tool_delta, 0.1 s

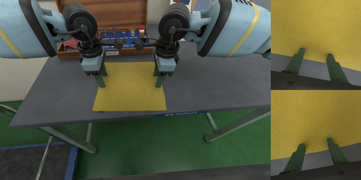R 87 334 306, -5 100 0, -2 0 100, 50. L -126 333 305, 6 100 -1, 2 -1 -100, 50. Base. Head -4 53. Camera 352, 0 80 60, 100 0 0

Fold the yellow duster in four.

R499500506 L500500506500500500500 B500500500
